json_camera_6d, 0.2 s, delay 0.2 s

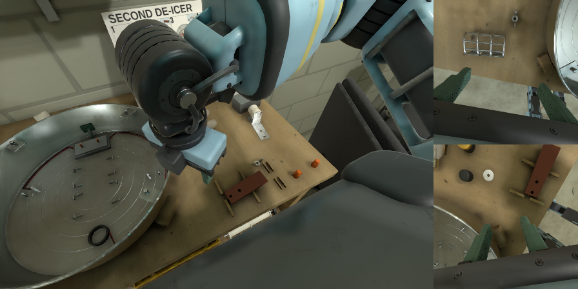R -42 49 339, 3 55 83, 87 39 -29, 48. L -466 210 172, 1 62 79, 90 -35 26, 110. Base. Head -26 52. Camera 414, 0 -62 -78
{"right": {"position": [-0.042, 0.049, 0.339], "rotation": [0.487, -0.736, 0.470, 0.873, 0.392, -0.292], "gripper": 0.048}, "left": {"position": [-0.466, 0.210, 0.172], "rotation": [-0.435, -0.706, 0.559, 0.900, -0.349, 0.260], "gripper": 0.110}, "base": [0.000, 0.000, 0.000], "head": [-0.449, 0.902]}

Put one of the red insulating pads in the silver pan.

{"right": {"position": [0.031, 0.082, 0.379], "rotation": [0.841, -0.492, 0.225, 0.531, 0.673, -0.514], "gripper": 0.048}, "left": {"position": [-0.466, 0.210, 0.172], "rotation": [-0.435, -0.706, 0.559, 0.900, -0.348, 0.261], "gripper": 0.110}, "base": [0.000, 0.000, 0.000], "head": [-0.447, 0.902]}
